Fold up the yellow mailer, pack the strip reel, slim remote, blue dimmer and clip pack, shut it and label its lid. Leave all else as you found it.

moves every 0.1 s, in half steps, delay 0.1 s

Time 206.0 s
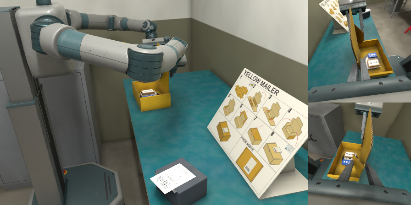C526 R511614559483571568597500524020e491557433 L503614594517571432403500476008e426565695

Re501506504
L501498502499498498524
L500498504
L494492513500498500522
L485476534
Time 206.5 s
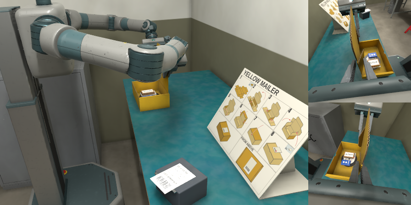C526 R511614559482571568597500525008e491558434 L503614595517571431403500476038e425565695

L479454555
L476436576
L475424585
L480412581
L495406564502500499500e479450517
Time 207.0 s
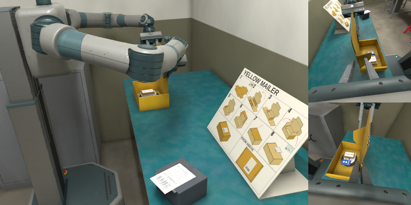C526 R511614559482571568597500525008e491558434 L499604608517571432403500476038e415559701

L530410540512500504500e529442493
L557426508526500507478
L568448461545500511500
L560472421559500514500
L546486392567500517500
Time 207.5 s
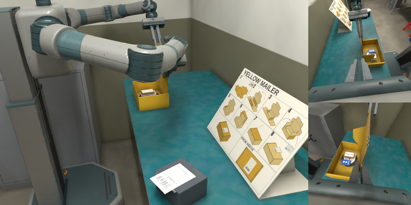C526 R511614559482571568597501525008e491558434 L507589612514581443403500476016e430545694

L536494381569500516500
L530496379570500516500e661400318
L529498380566500515500e641406304
L529496380554500511500
L525496392540500508500
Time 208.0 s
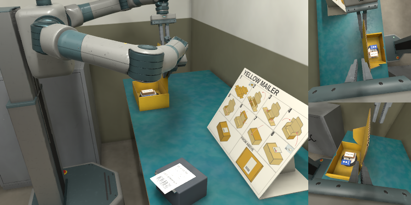C526 R511614559482571568597501525008e491558434 L514588587503599487403499476016e461526658

L515498428
L506498466
hold
hold
hold
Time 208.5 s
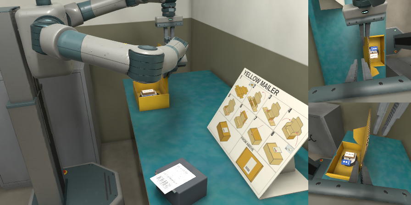C526 R511614558482571569597501525008e491558434 L517588575500600500403500476016e468523645

hold
hold
hold
R494498502
hold
hold
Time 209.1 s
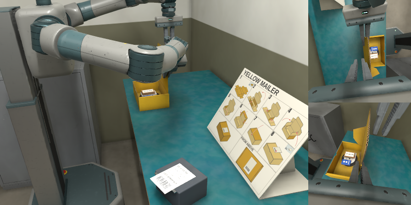C526 R511614559482571568597500525008e491558434 L517588575500600500403500476016e468523645

hold
L487500499
L477502496500500500509
L460502492
L451500491500500500515
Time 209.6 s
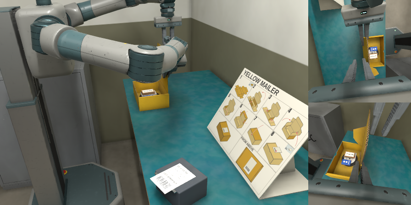C526 R511614559482571568597500525008e491558434 L515588575500600500403500476025e467523646

L449502490
L451506489500500500510
L460514490
L467522491499500503505
L474532495e501514504
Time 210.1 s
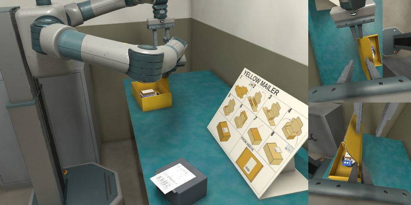C526 R510614559482571568597500526011e491558434 L507590573502600501403502476050e466523648

L481540496e503520503
R505494502501504502504 L487542501
R503494501 L493544503
L497538503
L497532503
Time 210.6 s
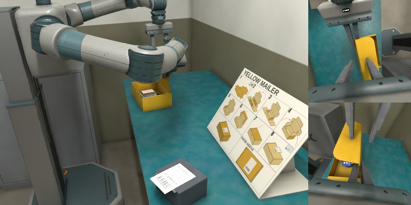C526 R510614559482570569597500525011e491558434 L505597572500600500403499476051e467527648

L494524502
R497496499498502501521 L492520501
R499496496 L492516501
R501494491500502500506
R506478470
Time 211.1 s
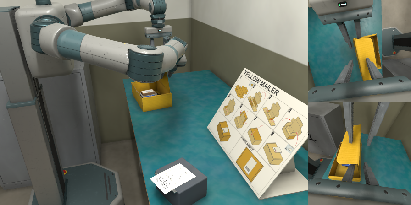C526 R510614558483571569597500524038e491558433 L504600572500600500403500476051e467528648

R508460448500500500500
R514440426
R512434416497500499500e466464446
R498462413486500497500
R478498421472500494500
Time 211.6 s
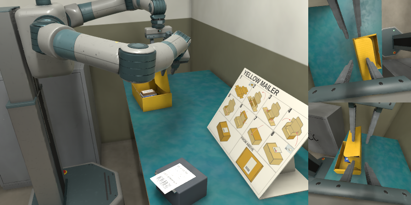C526 R513604544484572568597500524038e485552423 L504600572500600500403500476051e467529648

R452542443460498492500
R436570469455498489500
R428588496455498489500
R432594511454500488500
R444598526454500488500
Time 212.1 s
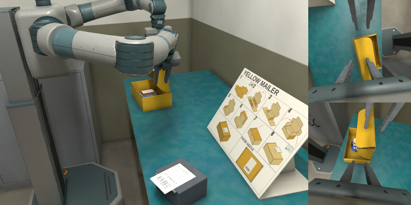C526 R501618537489589544597500525038e487548426 L504600572500600500403500476051e467529649

R457596532457500489500
R472568528469500493500e551508594
R485536517e528504556
Re510498520
hold
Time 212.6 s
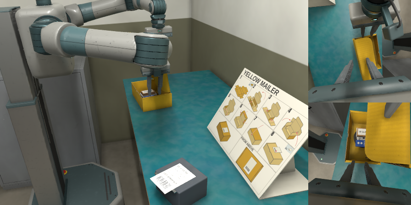C526 R496631541493597525597500524038e496549441 L504600572500600500403500476051e467528648

hold
hold
R510512505
R519526505
R519534504
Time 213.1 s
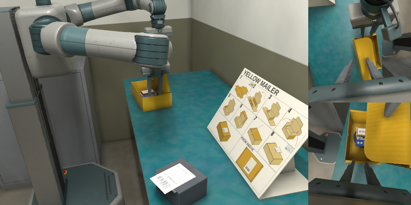C526 R497633542493597525597500524038e496550442 L504600572500600500403500476051e467529648

R511532502 L495506504501498497497
R503520501 L484516502502492495500
L468530501502488493503
L459540499502488493500
L453544495
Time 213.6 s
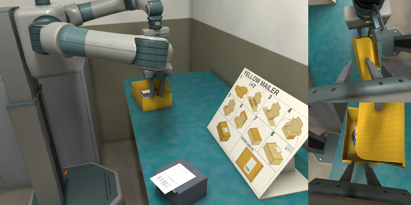C526 R498635542492596526597501525039e496552442 L500603571503600501404503471051e467529650

L454544492
L455544489501500497506
L460548490502500495500
L461548489502500493504e505514492
L467550491503500490500e506516489
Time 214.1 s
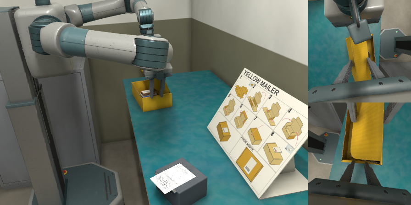C526 R498635542492596526597501525039e496552442 L491612569506600502405506470062e467533649

L471548492504500488500
L476546494506500483500
L479544495507500480503
L483542496508500476500
L486540497508500476500
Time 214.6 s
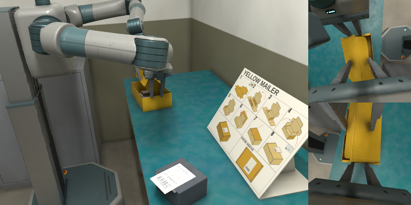C526 R498635542492596526597501525038e496552442 L486620567518598506407519470066e469536646

L489536498509500473500
L491534499509500473500
L491532499509500473500
L493530498508500476493
L493526498503500490500
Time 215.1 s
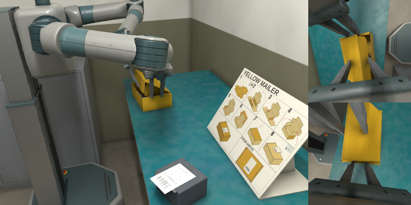C526 R498635542492596526597501525038e496552442 L484627567537592512412539472064e472540638

L493522498497500508494
L489518498491500527500
L484516498487500539507
L478514493485500549500
L474512493485500549507
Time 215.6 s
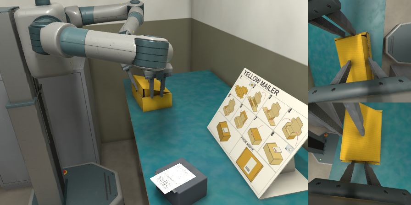C526 R498635542492596526597501525038e496552442 L481630566523597508408524470069e471543642

L473514491486500542500
L476520492489500532500
L483524496492500523500
L489526498494500517500
L493520498
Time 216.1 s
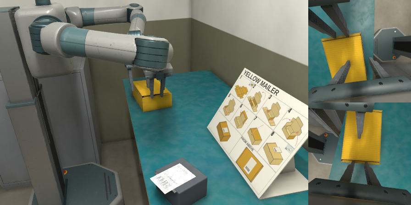C526 R498635542492596526597501525038e496552442 L477634565501600500405501470074e469548647

hold
L498506501499500503500
hold
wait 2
R495486515 L498466501e501474504
R492460524 L498434501
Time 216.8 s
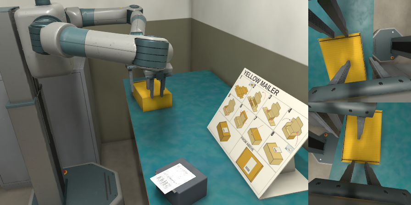C526 R498635542492596526597501525038e497552442 L477635565499600500405499470074e469548647

R495448515 L498430501
R499452492 L494454502
R501470480
hold
hold
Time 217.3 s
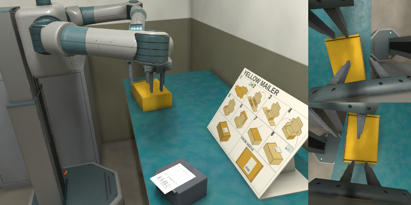C526 R498627542493597525597500524038e496548442 L477626565498600499405498470074e469542648

R500498500
hold
hold
hold
hold
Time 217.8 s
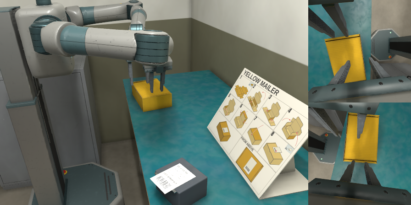C526 R499627542493597525597500524038e496548442 L477626565498600499405498470074e469542648

L498500501 B494496501
B482489504
B469481507
B458475508
B450470509
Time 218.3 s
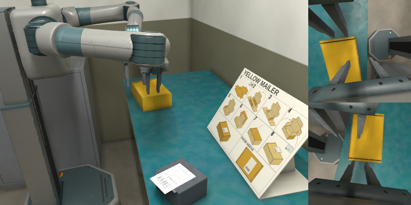C526 R490627535493597525597501526038e489547434 L468626558498600499405497468074e458542640

B446467511
B447467512
B450469510
B457474509
B466479507
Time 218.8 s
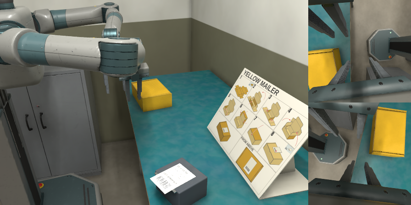C526 R469627517492597525596500529038e472548417 L446626538498600500407498465074e434542621

B478487504
hold
hold
hold
hold
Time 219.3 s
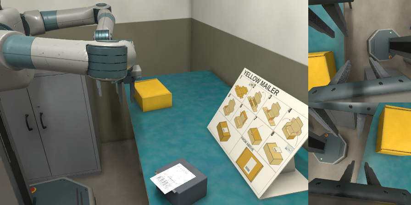C526 R465627514492597524595501530038e468548414 L442626536498600499407497464074e428542618

hold
hold
hold
hold
hold
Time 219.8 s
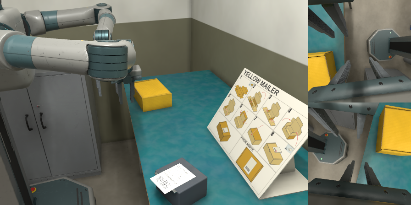C526 R464627513492597525595500530038e468548413 L441626535498600499407498464074e429542617

hold
hold
R499498492501500497500 L495498508
R507494452502498489500 L483498545
R515492406505496479500 L470498589500500500526
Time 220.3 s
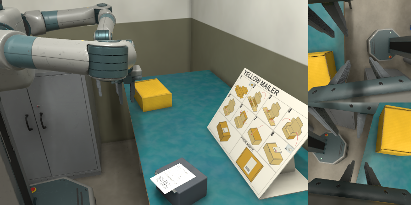C526 R465627512493597525595499530038e467548411 L441626537498600499407498464074e428542619

R520490368506496470500 L457498622
R521488355507496467500 L453498634
R521488350506496466500e386494345 L453498638e401492622
R525488349506496466538 L453500640
R526490351506494466500 L453500640
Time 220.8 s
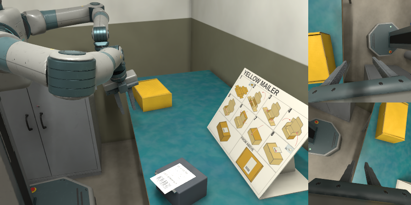C526 R470625483514594530591476532058e446547380 L433626563498600499407498464100e410541643

R524490351507494467500 L453500638
R523490349507496467500 L453498638
R525490349506496466500 L454500631
R525488349506496466500 L466500595
R523488349506496466500 L481500550
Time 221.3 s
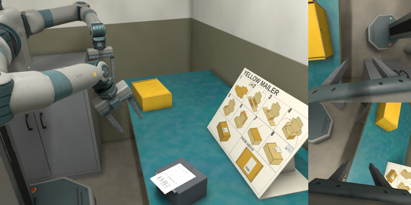C526 R475623452535587536582453534076e410548355 L424626590498600499407498464100e384542663

R525488349506496466500e329494450
R527490348506496466500e342494463 Le504492499
R527490348506496466500e358494476
R524488351506496466500e378490483
R523490360505496468500e402492491
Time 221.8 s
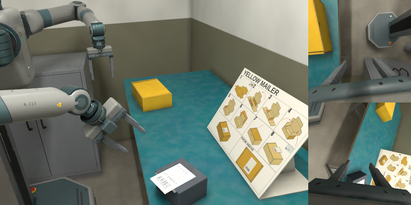C526 R481621420553574541567434534076e378546347 L423626592498600499407498464100e382541664

R520492370506496470500e421500496
R521494378504496473500e434524500
R521500378504498473500
R521508383505498474500
R517538399503498480500
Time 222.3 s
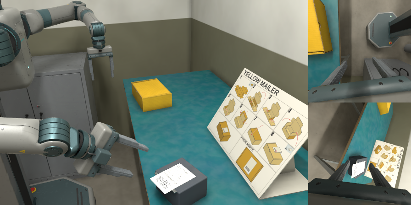C526 R486621394565561545552421532076e362553347 L423626592498600499407498464100e382541664

R511568423
R506566455e509554507
R503542480e510522503
hold
L497498503
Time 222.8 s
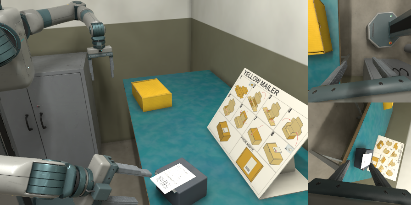C526 R488631383568557546547418532076e361565349 L423626592498600499407498464100e382541664

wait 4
R500496500
hold
hold
hold
R519502510500500500460
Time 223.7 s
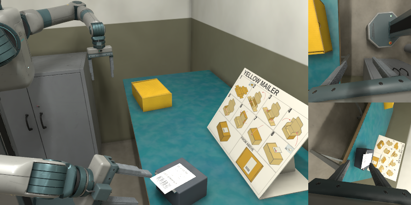C526 R488631383568557546547418532076e361564349 L423626592498600499407498464100e382541664

R539508517500500500460
R556510528500498500470
R557508531
R546502531500500500500
R533498524
